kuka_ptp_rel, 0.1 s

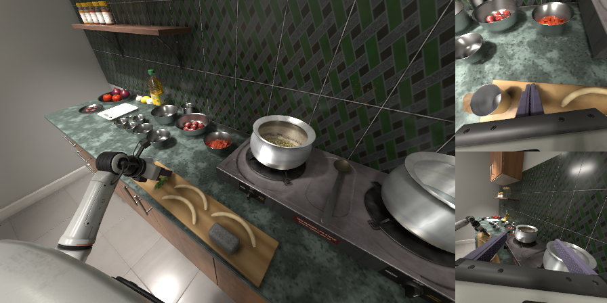R joints -22 29 75 133 -55 82 -35, 307 -341 365, 74 67 -7, 67 -74 0, 128. L joints -3 25 25 110 -145 79 -13, 483 454 29, 62 0 -79, -1 -100 0, 1. Torso joints 399. Base. Head 23 40. Camera 148 33 548, 70 30 -64, 39 -92 0

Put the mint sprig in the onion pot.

L: PTP_REL {A1 0.59, A2 0.70, A3 0.11, A4 1.02, A5 0.36, A6 1.58, A7 0.90}
L: GRIP(0.3)
